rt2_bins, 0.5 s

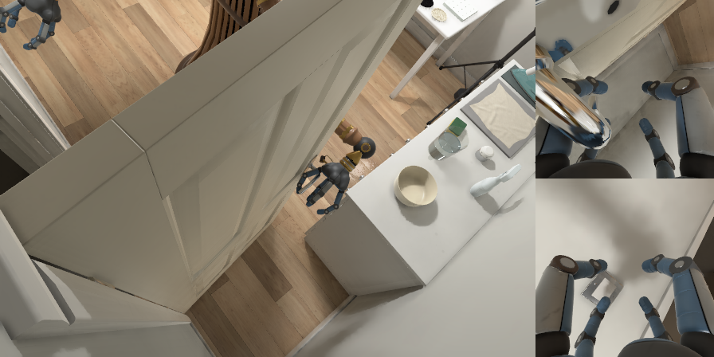R 887 -2 1166, 82 0 -58, 0 100 0, 90, tips 0 -55 179, 54 0 178, 0 54 178, -54 0 178. L 367 1044 988, 86 7 -50, -48 -19 -85, 90, tips 0 55 179, 54 0 179, 0 -55 179, -55 0 179. Camera 927 1149 2245, -35 -20 -92, -77 62 16

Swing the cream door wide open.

0 143 128 128 128 127 128 138 128 128 128 128 128 128 128 128 128 128 128 128 127 143 129 136 129 122 138 128 128 128 128 128 128 128 128 128 128 128 128
